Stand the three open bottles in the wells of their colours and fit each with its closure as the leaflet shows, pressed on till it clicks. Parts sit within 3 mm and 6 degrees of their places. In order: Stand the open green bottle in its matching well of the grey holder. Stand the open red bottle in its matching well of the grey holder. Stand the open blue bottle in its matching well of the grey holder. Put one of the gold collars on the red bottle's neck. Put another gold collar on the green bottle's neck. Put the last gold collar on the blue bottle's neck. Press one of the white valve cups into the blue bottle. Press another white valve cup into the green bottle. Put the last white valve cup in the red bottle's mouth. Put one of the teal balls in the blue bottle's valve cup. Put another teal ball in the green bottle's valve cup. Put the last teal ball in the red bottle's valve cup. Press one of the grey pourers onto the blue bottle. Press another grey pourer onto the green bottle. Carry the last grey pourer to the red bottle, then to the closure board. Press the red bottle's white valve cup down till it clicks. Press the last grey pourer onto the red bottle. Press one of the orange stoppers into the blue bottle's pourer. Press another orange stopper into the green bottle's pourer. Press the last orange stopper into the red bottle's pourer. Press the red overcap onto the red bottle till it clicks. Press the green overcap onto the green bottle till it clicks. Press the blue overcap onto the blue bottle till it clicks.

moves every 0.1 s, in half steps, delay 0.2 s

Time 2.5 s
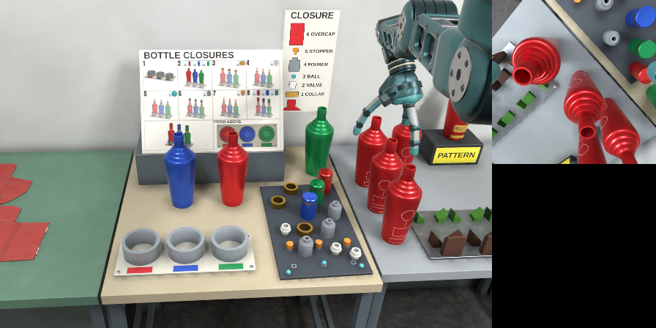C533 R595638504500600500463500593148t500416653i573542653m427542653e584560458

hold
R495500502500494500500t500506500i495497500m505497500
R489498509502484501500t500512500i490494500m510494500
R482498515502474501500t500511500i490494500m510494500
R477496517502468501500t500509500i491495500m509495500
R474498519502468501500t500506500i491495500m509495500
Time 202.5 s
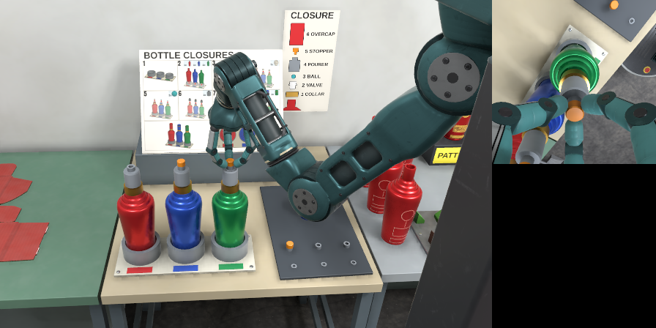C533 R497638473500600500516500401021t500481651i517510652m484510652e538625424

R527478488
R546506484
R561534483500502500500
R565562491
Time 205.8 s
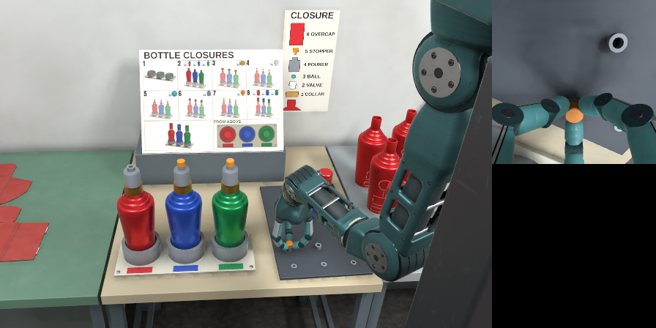C533 R535703475500600500511500401011t500487651i512507651m487508651e571639401

R488436487t500531477
R475420474
R464418464500502500500
R456420457
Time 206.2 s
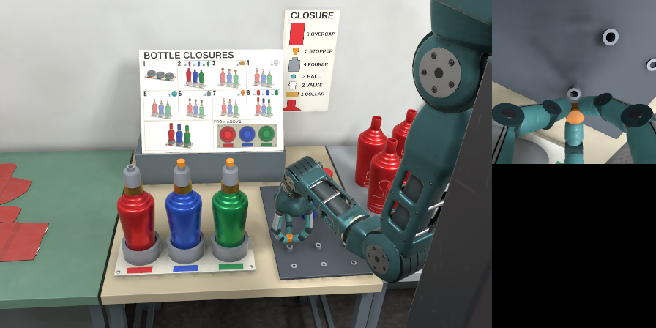C533 R532690472500600500511500401010t500488650i512507651m487508651e571639400

R452422456
R450422455
R447424456
R443426457498502499500
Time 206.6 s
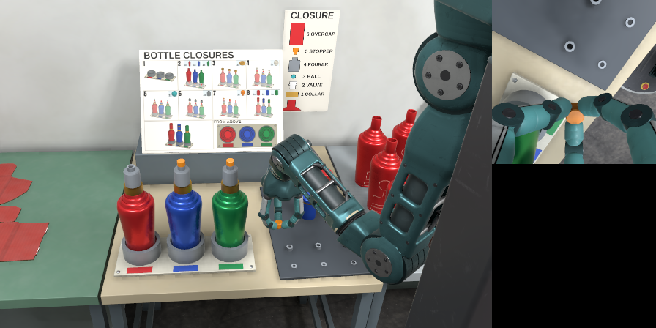C533 R524675464500600501510501401010t500488650i512507651m487508651e568639401

R440428460
R435428462
R427434473
R419438483
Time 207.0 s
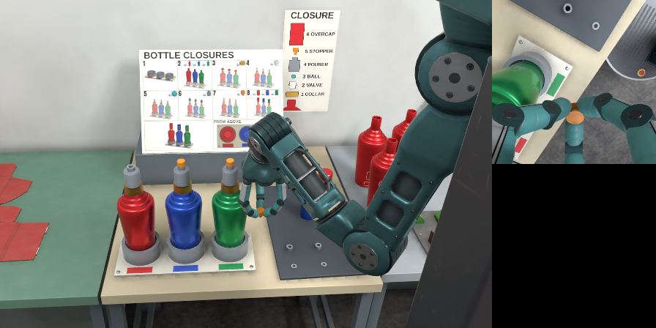C533 R512659454500600501509501400010t500488650i512507651m487508651e557636405

R413446493
R409452505
R408458515497498501500t500530478i460478460
R406464520i460478460m541477459
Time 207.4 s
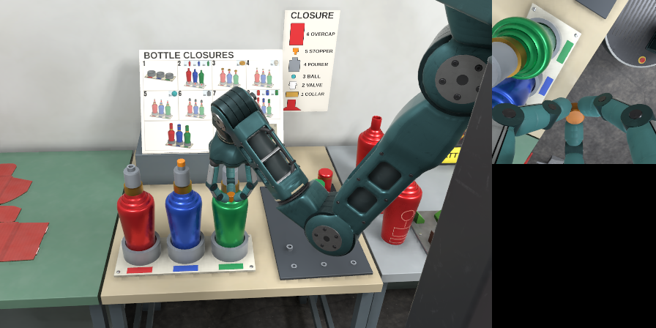C533 R491645451501600500509500400010t500488650i512507651m487508651e538629411

R407470525499498502500i460478460m541477459
R407474529i460479460m541477459
R408480534502498501500i460479460m541477459
R407486537i460479460m541477459
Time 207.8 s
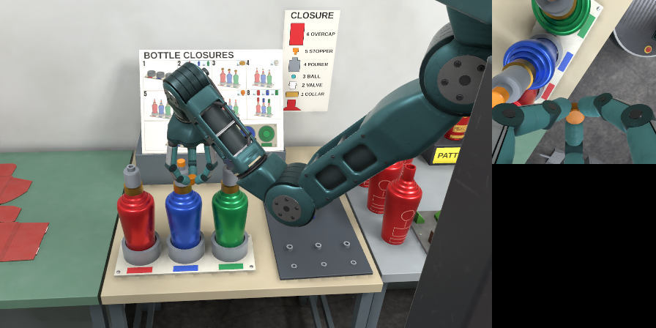C533 R470638457501600499511499401010t500488650i512507651m487508651e522616417

R407492542501498503500i460479461m541477459
R408498544i460479461m541477459
R422504541i459479461m541477459
R440508532i459479461m541477459
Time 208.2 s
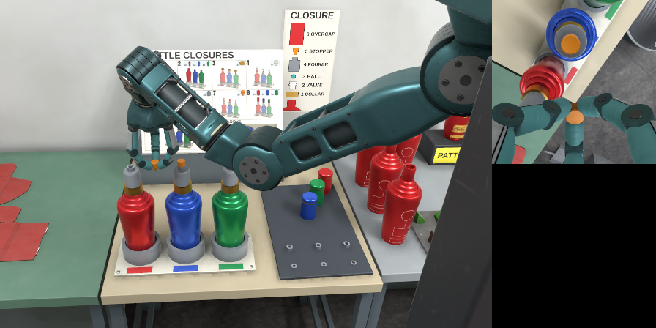C533 R453636464501600499512499401010t500488650i511507651m487508651e509599423

R466506518i459479461m541477459
R489502507501498503500i459479461m541477459
Ri459479461m541478459
R502500501501500503500i459479461m541478459
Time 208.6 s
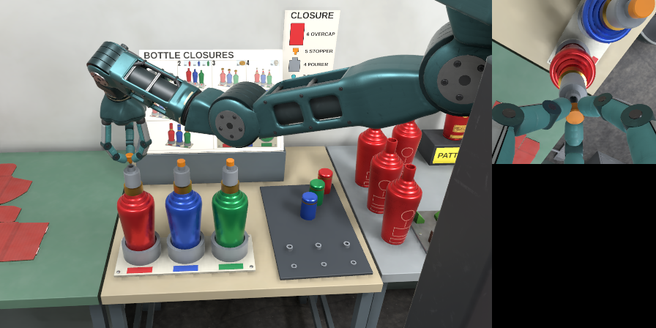C533 R442637469501600499512499401010t500488650i511507651m487508651e503588425

Ri459479461m541478459
Rt500530479i459479461m541478459
R500502500i459480461m541478459
R502514501i459480461m541478459
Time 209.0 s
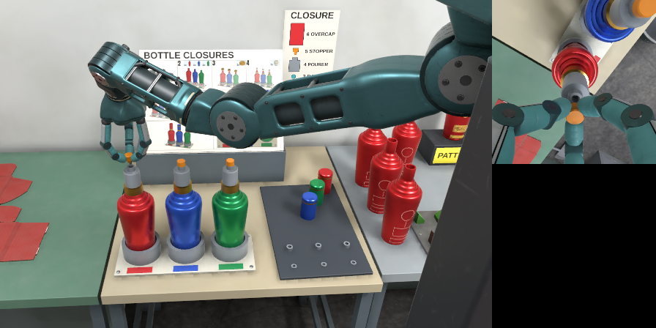C533 R442637469500600500513500401010t500488650i511507651m487508651e504589425

R503526499501500498500i459480461m541478459
R503528499i459480461m542478459
R500522500i459480461m542478459
R500522500i459480461m542478459
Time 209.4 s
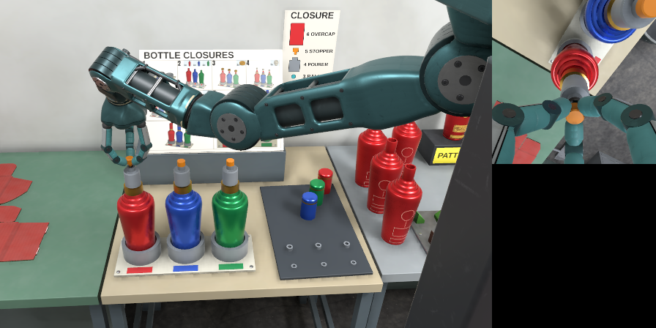C533 R442641469500600500513500401010t500488650i511507651m487508651e504590425

R502528501i459480461m541478459
R500528500i459480461m541478459
R500526500t500531477m540477462
R500518500
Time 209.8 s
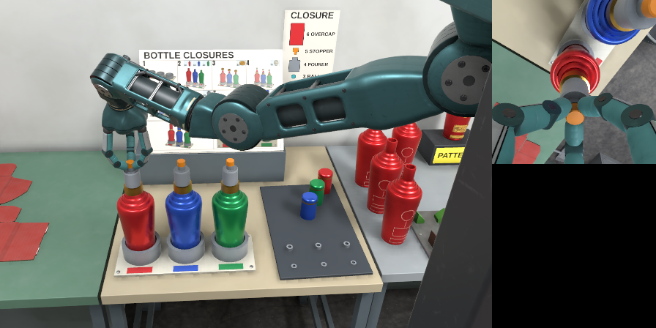C533 R442642469499600501513501401010t500488650i511507651m487508651e504589425

R500510500
R500502500
R500494500
R500494500
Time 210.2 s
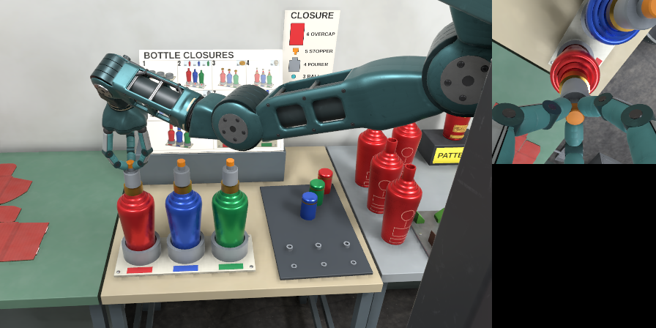C533 R442641469500600500512500401010t500488650i511507651m487508651e504590425

hold
hold
hold
hold
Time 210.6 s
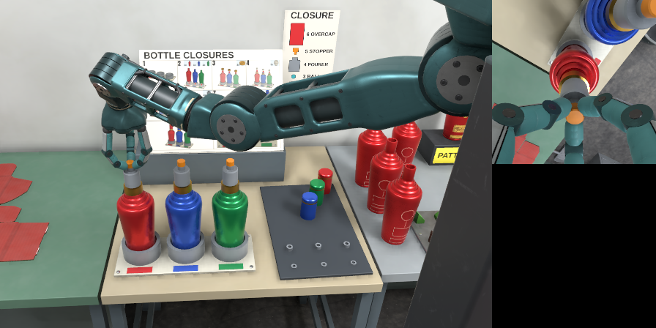C533 R442641469501600500513500401010t500488650i511507651m487508651e504590425

hold
R500500500t500525484i468481473m533481473
R500504500t500509495i487493493m513493493
Rt500499500i500500501m500500501
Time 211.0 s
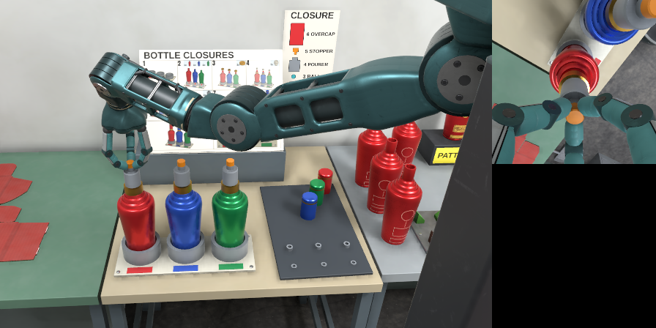C533 R442641469500600500513500401010t500488650i511507651m487508651e504590425

R503502499t500499500i501500500m499500500
R500502500t500499500i501501500m499501500
R498498499t500499499i501501499m499501499
R498482499t500497499i503501499m497502499
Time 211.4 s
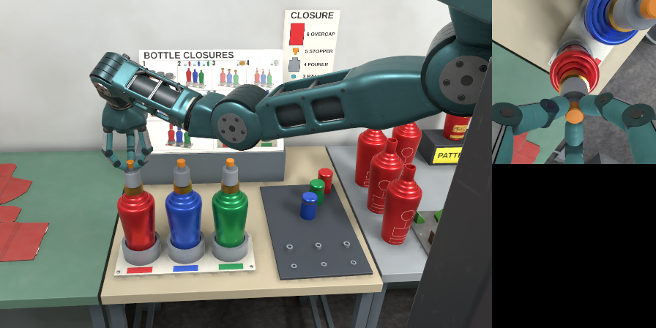C533 R442641469500600500513500401016t500485651i514508652m485509652e504590425

R502464501t500499499i501500499m499501499
R513462506500502500500t500492501i507504500m494504501
R526470517500504500500t500486502i512507501m489506501
R550486534500508500500t500484502i513508501m488507501
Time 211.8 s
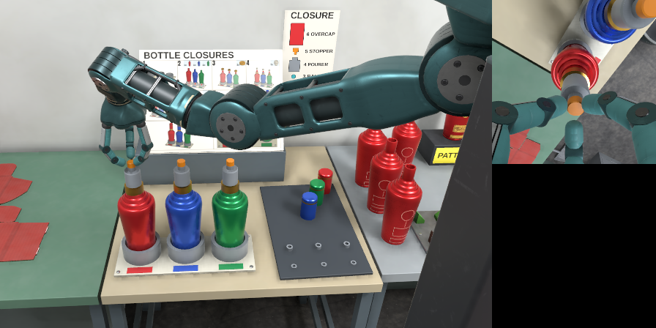C533 R442636470500600500512500401020t500483650i516509651m483510651e504589426

R570498550500512500500
R582508556498514499500
R587512555498514499500
R588516552501516498500t500499500
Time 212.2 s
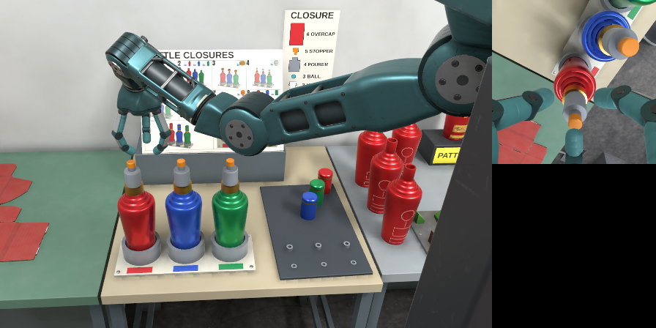C533 R456634479500600500504500400050t500467652i529517652m471517652e511597430

R589518550501516498500
R587518549500516500500
R589520550500516500500
R589522550501516498500
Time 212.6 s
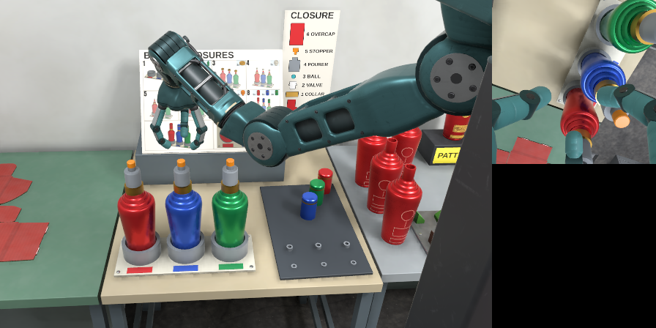C533 R476638491500600500492500400052t500466652i529517652m470517652e522606436

R587522549501516498500
R587520549500516500500
R587520547500516500500
R589520548501516498500
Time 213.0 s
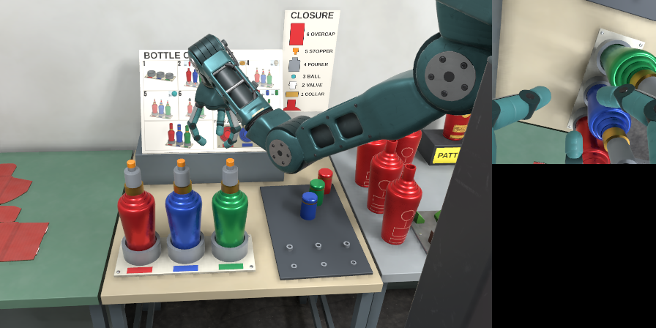C533 R495642502500600500480500402052t500466652i529517652m470517652e532611440

R589522548501516498500
R587522549500516500500
R587524549500516500500
R589524550500516500500
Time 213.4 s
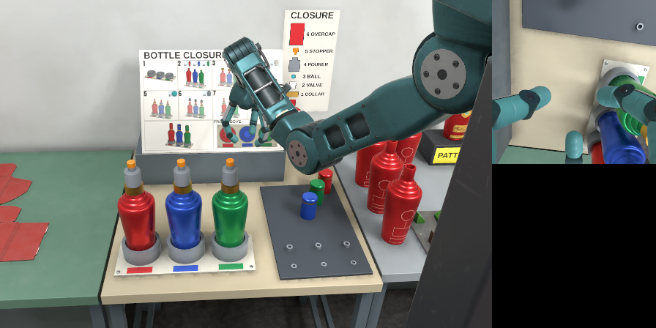C533 R514647512500600500468500405052t500466652i529517652m470517652e542614444

R587522547500516500500
R587522547501516498500
R587522547501516498500
R587522547502516501500
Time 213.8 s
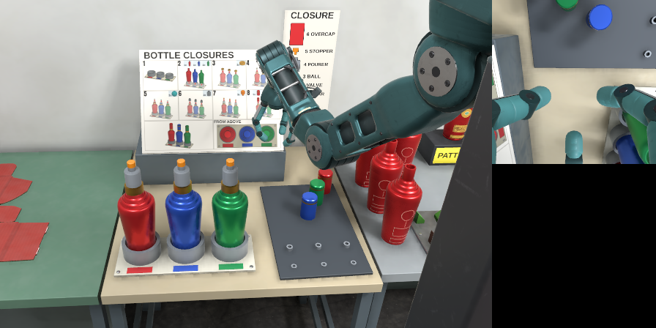C533 R534652523500600499457499410052t500466652i529517652m470517652e551613450

R587522547502516501500
R587524547501516498500
R584524546501516498500
R575520541502514501500
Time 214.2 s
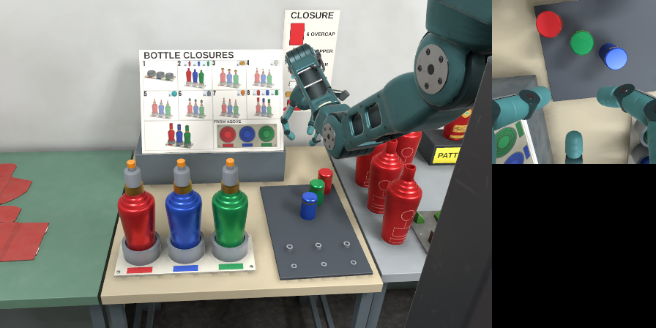C533 R553658534500600499446499416052t500466652i529517652m470517652e559610456

R559514531502510501500
R532508517503506499500
R509502505
hold
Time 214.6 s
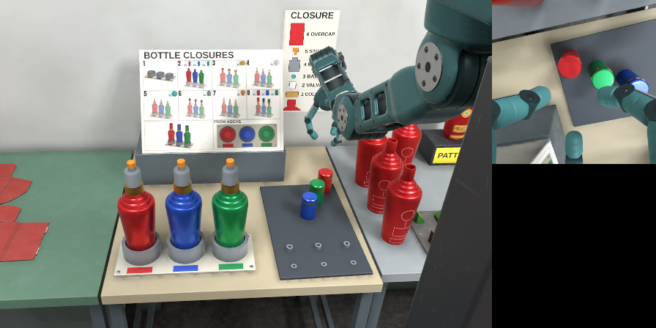C533 R565661540500600499440499420052t500466652i529517652m470517652e565604461

hold
hold
hold
R500504500
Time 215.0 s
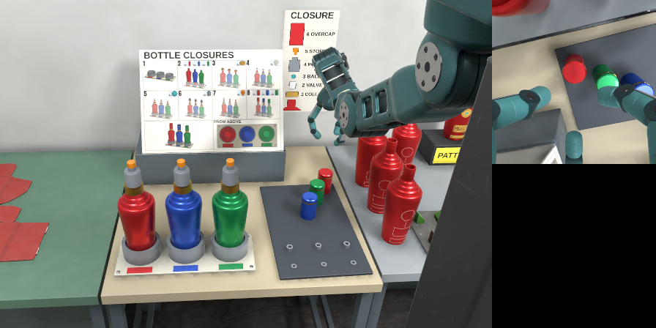C533 R565661541500600500439500421052t500466652i529517652m470517652e565605461

R500514500e499512502
R500530500e499528502
R500544500e500538500
R500548500e500538500
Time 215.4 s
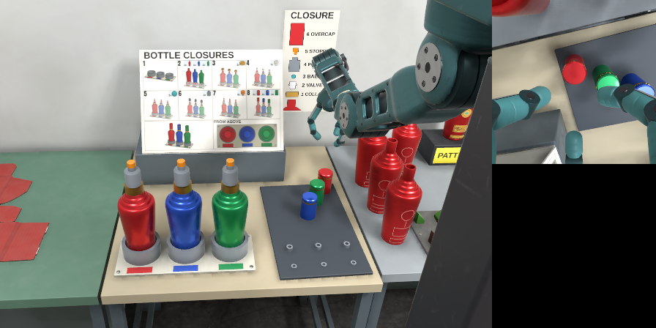C533 R566665540500600500439500421052t500466652i529517652m470517652e565608461

R500538500e499536502
R500534500e499536502
R500534500e499536502
R500536500e499536502
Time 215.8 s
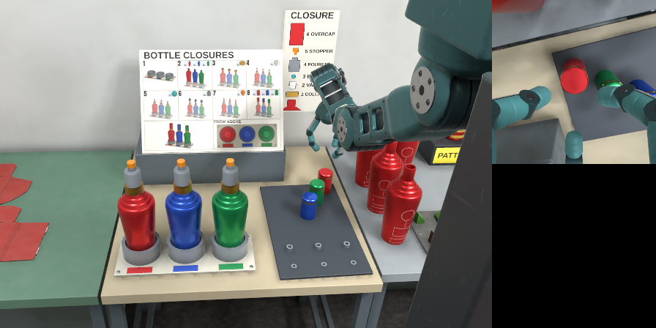C533 R566674541500600500439500421052t500466652i529517652m470517652e565616461

R500538500e499538502
R500538500e500538500
R500534500e500536500
R500528500e499536502
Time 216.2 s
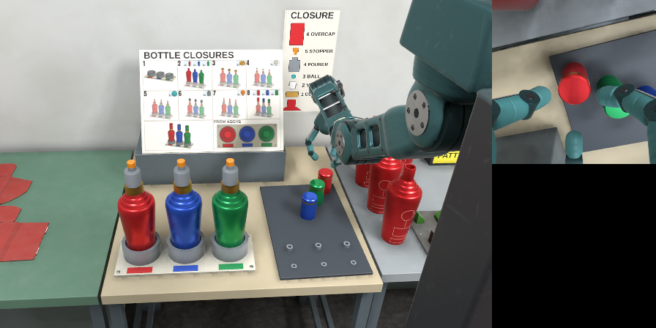C533 R566682541500600500439500421052t500466652i529517652m470517652e565624461

R500516500e499530502
hold
hold
hold
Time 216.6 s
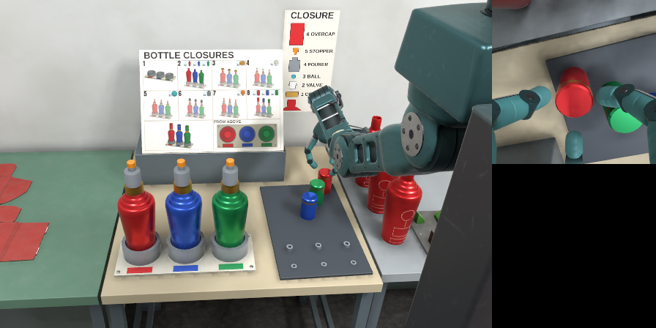C533 R566686541500600500439500421052t500466652i529517652m470517652e565630461

hold
R501522498
R501546498497500501500
R501554498
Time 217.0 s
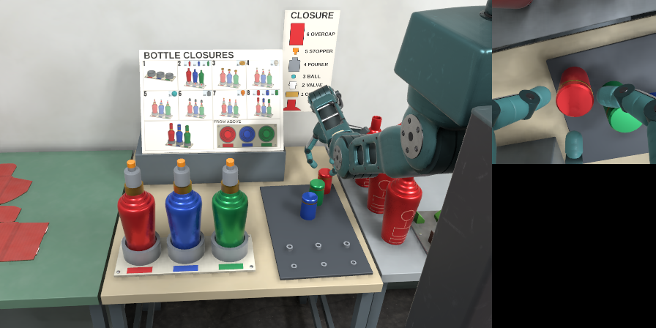C533 R566687541500600500439500421052t500466652i529517652m470517652e565630461

R501550503t500503500i498499500m502499500
R500542500t500505500i496498500m504498500
R500530500t500505500
R500516500t500505500i496498500m504498500
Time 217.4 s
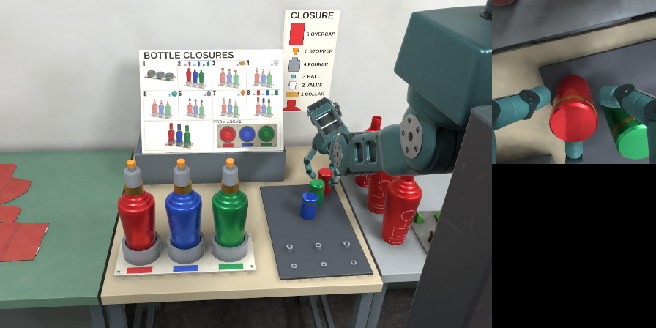C533 R566697540500600499439499421050t500467652i529517652m471517652e565627463

Rt500505500i496498500m504498500
Rt500505500i496498500m504498500
Rt500501500i499500500m501500500
Rt500514494i482490492m518490492
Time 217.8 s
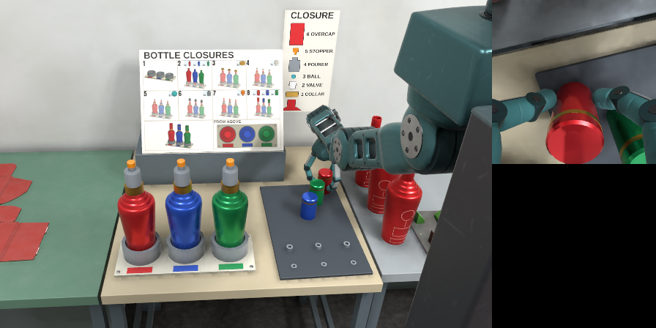C533 R566700540500600499439499421040t500473653i525514653m475515653e565626464

Rt500528485i466480478m534480478
Rt500537476i457475464m543475464
R500492500t500536477i458476465m542475465e499494497
R500476500i459476466e499480497
R500460500t500531483i464479474m538478473e499468497
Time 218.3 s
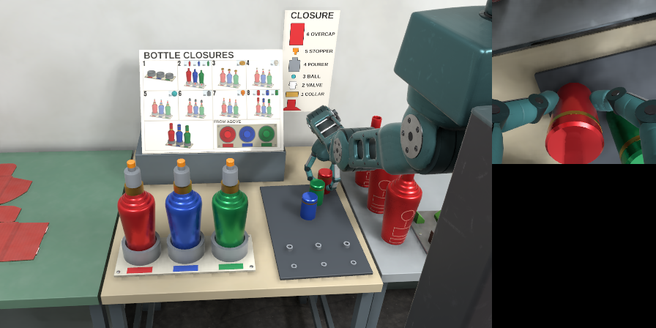C533 R566699540500600499439499421035t500475651i522513651m476514651e565626463

R500450500t500525487i470483480m532481479e499466496
R500454500e499466496
R500460500e501464498
R500464500e500462500
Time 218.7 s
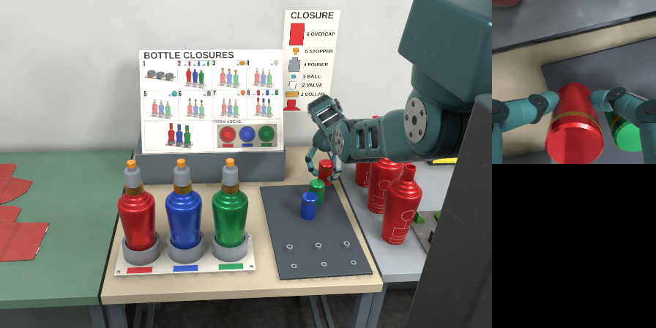C533 R566689540500600499439499421036t500475651i522513651m476514652e565619463

R500464500e500462500
R500464500e500462500
R500464500e501464498
R500464500e501464498
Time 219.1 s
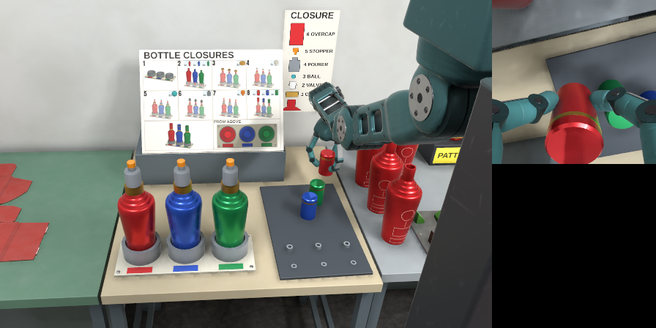C533 R566681540500600499439499421036t500475651i522513651m476514652e565611463

R500468500e500462500
R500480500e499458504
R500492500e499474502
hold
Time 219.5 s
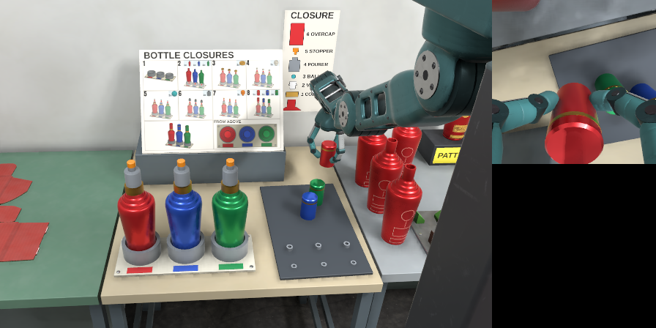C533 R566676540500600499439499421036t500475651i522513651m476514652e565603463

hold
hold
hold
R487484494503498499500
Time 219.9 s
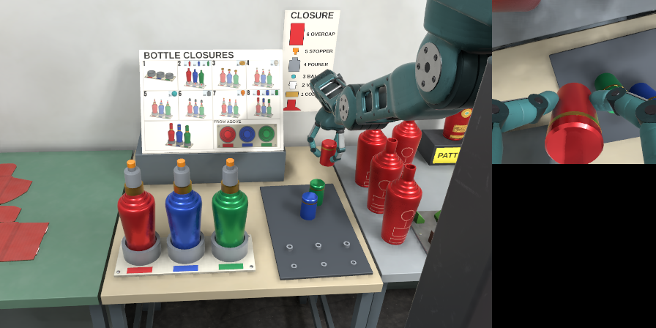C533 R566676540500600499439499421036t500475651i522513651m476514652e565602464

R471468486503494499500
R445464470500490500500t500528486i467482479m534479477
R423464459500486500500t500531483i464480474m538477472
R415464451500484500500t500534480i460478470m541476468
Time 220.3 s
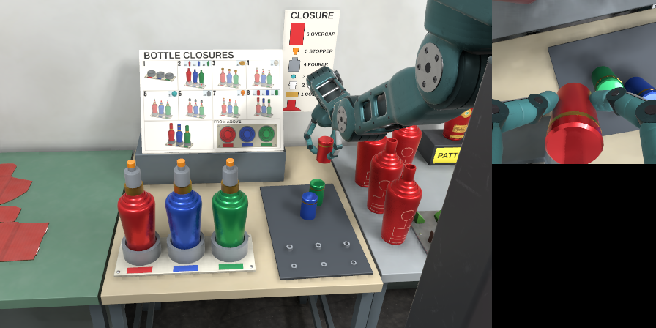C533 R559670537500600500442500418036t500475651i522513651m476514652e562609458

R413464451500484500500t500535478i459477467m542475465
R415464451498484499500i459477467m542475465
R415462451498484499500i459477467m542475465
R415462453497484501500
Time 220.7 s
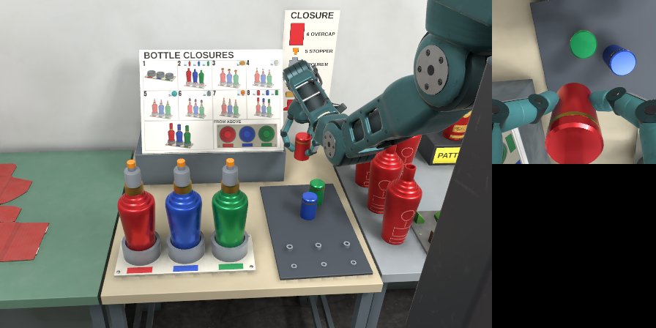C533 R538661525500600501454501411035t500475651i522513651m476514651e555615449

R413466451497484501500
R413466451500484500500
R413466451500484500500t500530483i464480474m538477472
R413464453500484500500t500525488i469483481m532480479
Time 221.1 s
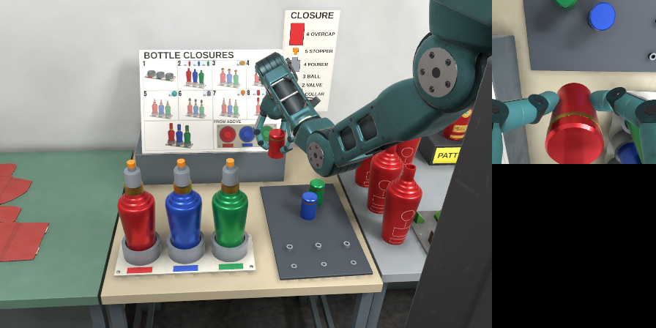C533 R522655516500600501464501407035t500475651i522513651m476514651e546617444

R413464453497484501500i469483481m532480479
R415466451497484501500i469483481m532480479
R415466451500484500500
R415464451500486500500t500526487i469483481m532480479
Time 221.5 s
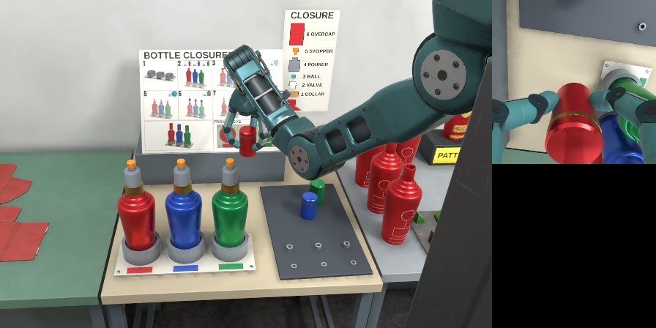C533 R500646503500600501477501403036t500474652i522513651m476514652e537615440

R414466449500486500500i469483481m532480479
R413466451499484502500i469483481m532480479
R415466451497484501500i469483481m532480479
R415464451498484499500i469483481m532480479
